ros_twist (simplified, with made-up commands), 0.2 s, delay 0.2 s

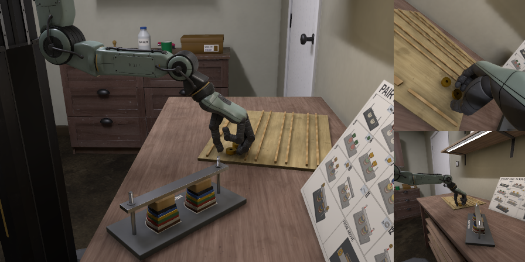R 544 49 32, 0 0 -100, 100 8 0, 36, tips 20 28 149, 31 84 150, 9 84 150, -13 48 79. Base. Camera 737 -925 452, -27 90 -35, 96 28 -2

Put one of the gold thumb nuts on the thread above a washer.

twist: {linear: {x: 0.000, y: 0.000, z: 0.000}, angular: {x: 0.00, y: 0.00, z: 0.00}}
gripper: {position: 0.031}
thumb: {thumb_x: -0.001, thumb_y: 0.023, thumb_z: 0.000}
index: {index_x: 0.000, index_y: -0.021, index_z: 0.000}
middle: {middle_x: 0.000, middle_y: -0.017, middle_z: 0.000}
ring: {ring_x: 0.000, ring_y: 0.000, ring_z: 0.000}
cmd_vel: {linear: {x: 0.000, y: 0.000}, angular: {z: 0.00}}
